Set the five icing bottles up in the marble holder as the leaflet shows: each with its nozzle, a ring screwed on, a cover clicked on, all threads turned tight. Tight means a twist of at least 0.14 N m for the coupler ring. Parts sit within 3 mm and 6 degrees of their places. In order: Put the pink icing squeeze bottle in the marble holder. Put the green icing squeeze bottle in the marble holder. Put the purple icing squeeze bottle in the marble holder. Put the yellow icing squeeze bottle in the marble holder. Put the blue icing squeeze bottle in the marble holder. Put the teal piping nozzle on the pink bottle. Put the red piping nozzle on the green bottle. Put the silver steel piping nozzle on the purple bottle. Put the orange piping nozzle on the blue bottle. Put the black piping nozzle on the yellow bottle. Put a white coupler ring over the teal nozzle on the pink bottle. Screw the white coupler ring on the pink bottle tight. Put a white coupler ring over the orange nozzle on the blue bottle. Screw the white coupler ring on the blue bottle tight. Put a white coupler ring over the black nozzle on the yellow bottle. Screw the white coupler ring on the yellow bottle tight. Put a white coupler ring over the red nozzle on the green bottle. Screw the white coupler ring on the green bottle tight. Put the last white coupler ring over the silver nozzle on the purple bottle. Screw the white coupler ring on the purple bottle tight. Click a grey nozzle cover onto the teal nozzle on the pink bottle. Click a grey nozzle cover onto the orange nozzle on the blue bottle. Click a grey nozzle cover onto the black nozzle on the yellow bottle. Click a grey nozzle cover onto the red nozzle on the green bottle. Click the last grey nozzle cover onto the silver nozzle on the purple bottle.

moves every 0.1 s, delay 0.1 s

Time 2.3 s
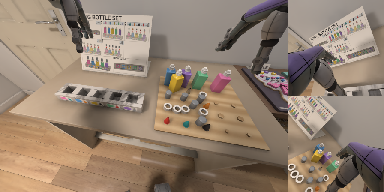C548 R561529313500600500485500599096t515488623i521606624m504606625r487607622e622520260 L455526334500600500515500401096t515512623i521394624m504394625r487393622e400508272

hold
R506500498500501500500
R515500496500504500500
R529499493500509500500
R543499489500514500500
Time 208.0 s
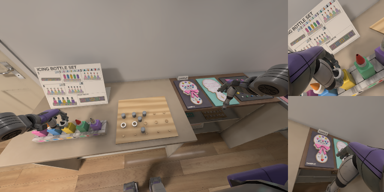C548 R599591330500600500535500594096t515488623i521606624m504606625r487607622e625534240 L391620311500600499507499400026t517474624i524434625m506433625r490457556e374535225

L499501500500526500500
L499501500500525500500t499484496i498508498m500507498
L499501500500524500500
L499501500500527500500
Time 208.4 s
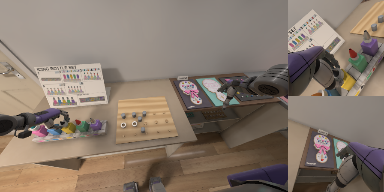C548 R599591330500600500535500594096t515488623i521606624m504606625r487607622e625534240 L391620311500600500469500405026t517474624i524434625m506433625r490457556e374535226

L499501500500532500500
L499502500500535499500
L499502500500541499500e503507529
L500502500500549500500
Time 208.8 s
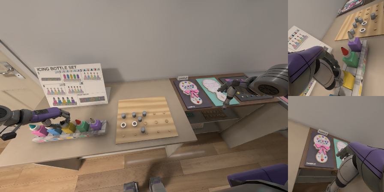C548 R599591330500600500535500594096t515488623i521606624m504606625r487607622e625534240 L391620311500600500432500426026t517474624i524433625m506433625r490457556e374537232

L500501501499555500500
L500502501499557500500
L500502500499557500500t498484496e518510552
L500501500499558501500
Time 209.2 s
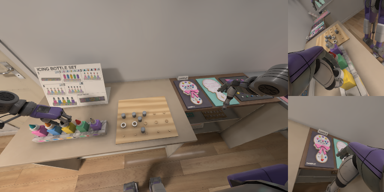C548 R599591330500600500535500594096t515488623i521606624m504606625r487607622e626534240 L391620311500600501400500491026t517474624i524433625m506433625r490457556e378541248

L500501501499558501500
L500501501499558501500
L500501500499552501500e517499529
L500501500499544501500
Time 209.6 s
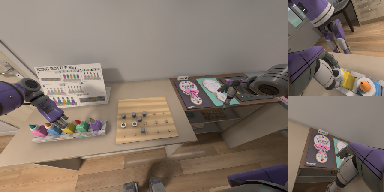C548 R599591330500600500535500594096t515488623i521606624m504606625r487607622e626534240 L391621311501600501425500566026t516474624i524434625m506433625r490457556e386544266

L500501500500530501500
L500501500500515501500
hold
hold
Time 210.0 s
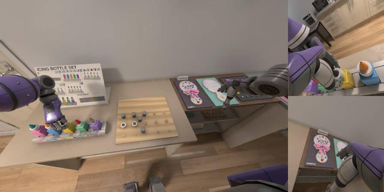C548 R599591330500600500535500594096t515488623i521606624m504606625r487607622e625534240 L391621311500600501461500592026t516474624i524434625m506433625r490457556e389542271

L500501501499499500500t499488497i499506499m500506499
L500501501499497500500t500496499i500502499m500502499
L500501500500490500500t500501500i500499500m500499500
L500501500500481501500t500502500i500499500
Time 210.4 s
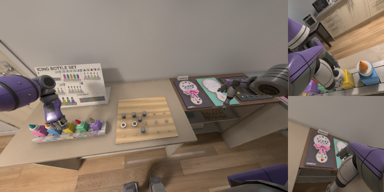C548 R599591330500600500535500594096t515488623i521606624m504606625r487607622e625534240 L391621311501600500460501592027t516474624i524433625m506432625r490457556e390543271

L500501500500465501500t500502500i500498500m500498500e492501488
L500501500500451500500t501502500i500498500m500498500
L499500499500443500500t501504500i500496500m500496500
L499500499500442500500t500503500e479495460
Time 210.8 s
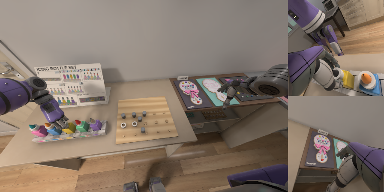C548 R599591330500600500535500594096t515488623i521606624m504606625r487607622e625534239 L391621311500600500424500565032t515477624i524431625m506430625r490457556e386543266

L499499500500442500500
L500499500501443499500m500499500r500502504
L500499499501443499500i500499500m500499500r500501505
L500499499501444500500r500501505
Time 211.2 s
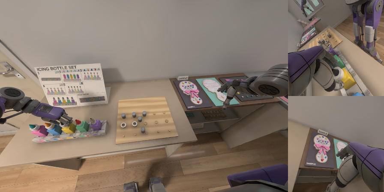C548 R599591330500600500535500594096t515488623i521606624m504606625r487607622e626534240 L391621311499600499401499488038t516480624i524427625m506427625r490457557e378541248

L500499499501448500500r500501506
L500500499501454500500
L500500499501460499500r500501504
L501499500501466499500
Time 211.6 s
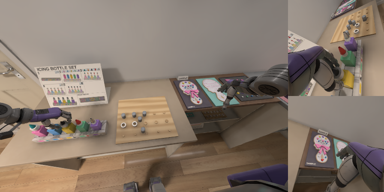C548 R599591330500600500535500594096t515488623i521606624m504606625r487607622e626534240 L391621311499600499433499425039t516480624i524427625m506426625r490459564e374537232

L501499500501473500500
L501500500500475500500
L501500500500475499500
L501500500500475499500
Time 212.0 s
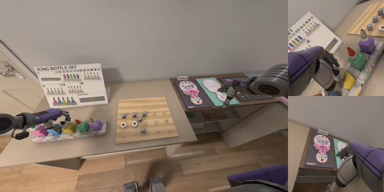C548 R599591330500600500535500594096t515488623i521606624m504606625r487607622e626534240 L391621311500600499471499404039t516480624i524427625m506426625r490460566e374535226

L501500500500473500500
L500500500500472501500
L499500501501472501500
L499500501501466500500
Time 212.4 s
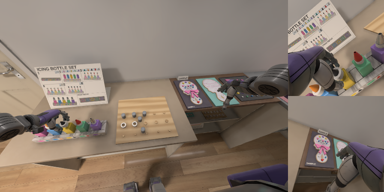C548 R599591330500600500535500594096t515488623i521606624m504606625r487607622e626534240 L391621311500600499508499400039t516480624i524427625m506426625r490460566e374535225

L500500501500454500500e501505523
L500499501500446500500
L500498502500443501500
L500501499499443501500
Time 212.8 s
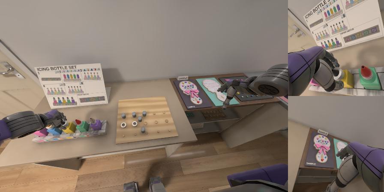C548 R599591330500600500535500594096t515488623i521606624m504606625r487607622e626534240 L391621312501600500564500423039t516480624i524427625m506426625r490460566e375537233

L500501500499442501500e512514548
L500501500499441500500
L501500500499442500500
L501500499499448500500
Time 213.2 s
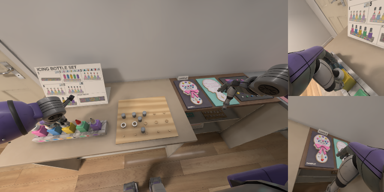C548 R599591330500600500535500594096t515488623i521606624m504606625r487607622e626534240 L391621311500600501600500494039t516480624i524427625m506426625r490460566e379543251

L501501499498455500500e514508527
L501501500499469500500
L501500500499485500500
hold
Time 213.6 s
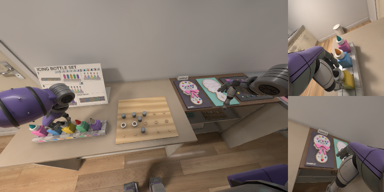C548 R599591330500600500535500594096t515488623i521606624m504606625r487607622e626534240 L391621311500600500584500554039t516480624i524427625m506426625r490460566e385547261

hold
hold
Lt499496500i500505500m500505500
hold
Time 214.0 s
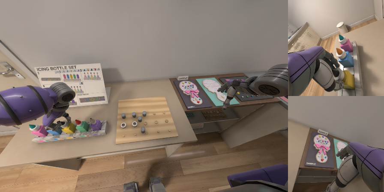C548 R599591330500600500535500594096t515488623i521606624m504606625r487607622e626534240 L391621311500600500583500556038t516480624i524427625m506426625r490460566e385547262

Lt500496500m500505500
Lt500500501i499505500m500505500
Lt500502500i500505500m500505500
Lm500505500
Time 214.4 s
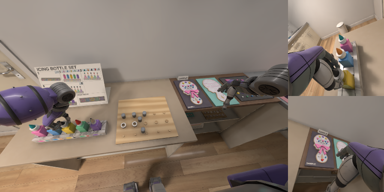C548 R599591330500600500535500594096t515488623i521606624m504606625r487607622e626534240 L391621311500600500583500556030t515478625i524433625m506433625r490460566e385547262

Lt500496500i500501500m500501500
Lt501489498i499501499m500501499r500500499
Lt502483497i499504499m500503498r500500497
Lt502484496i499507498m500506497
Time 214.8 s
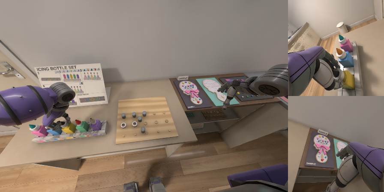C548 R599591330500600500535500594096t515488623i521606624m504606625r487607622e626534240 L391621311500600500583500556028t515477624i524433625m506434626r490460566e385547262

L500500500500506500500i499509498m500508497r500500497
L500500500500517500500t501486497r500500497
L499500500501531500500
L500500500501545500500r500500497
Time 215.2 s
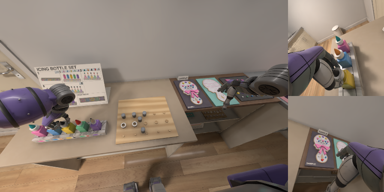C548 R599591330500600500535500594096t515488623i521606624m504606625r487607622e626534239 L391621311500600500591500543026t516475624i524433626m507435625r490460561e384547261

L500500500500554500500
L500500500500557500500r500499497e484484461
L500500500500556500500
L501500500500556499500
